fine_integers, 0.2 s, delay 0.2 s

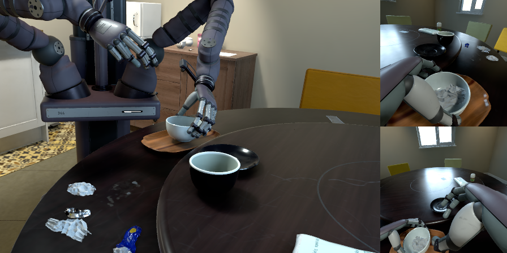R 581 107 208, -10 66 -74, 94 31 16, 58, tips 9 5 139, 21 91 140, 4 65 140, -9 36 58, -23 35 52. L 554 226 15, 24 -60 -76, -96 -26 -10, 94, tips 15 7 140, 21 -102 141, 4 -102 140, -13 -97 136, -27 -101 121. Camera 1516 -4 359, -91 24 -33, 24 97 5
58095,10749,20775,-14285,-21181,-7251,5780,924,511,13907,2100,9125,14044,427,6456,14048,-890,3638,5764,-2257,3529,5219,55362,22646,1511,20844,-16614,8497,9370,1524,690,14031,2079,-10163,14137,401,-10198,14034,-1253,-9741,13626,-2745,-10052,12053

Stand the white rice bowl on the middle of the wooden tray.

58062,10773,20754,-14284,-21184,-7245,5795,930,418,13977,2096,9146,14044,435,6443,14095,-888,3625,5810,-2260,3532,5213,55367,22667,874,20843,-16616,8502,7901,1529,-958,14177,1980,-9493,14225,530,-9105,14031,-1246,-9622,13629,-2750,-10055,12051
